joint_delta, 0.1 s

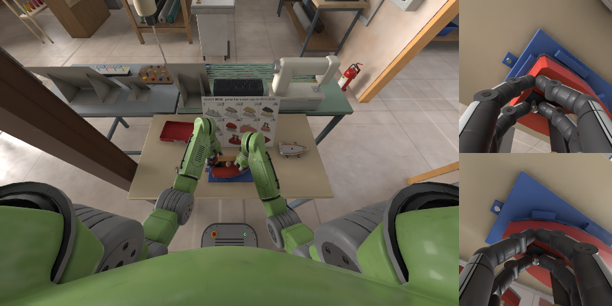R joints -18 -11 30 93 133 133 25, 441 -72 90, 10 6 -99, -57 82 0, 0, tips 18 -6 147, 18 7 147, -18 11 148, -18 -12 147. L joints -14 -10 55 56 136 134 -90, 467 82 90, -9 -6 -99, 57 -82 0, 0, tips 18 6 147, 18 -7 148, -18 -13 147, -18 11 147. Torso joints 839. Base. Head 0 60. Camera 99 0 819, 50 0 -87, 0 -100 0

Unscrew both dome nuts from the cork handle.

R526503530456523506243500t500521486i500469479m500465478r500534479 L515475470577513501724500t500496498i500506497m500508498r500493497 B500500500 E500499
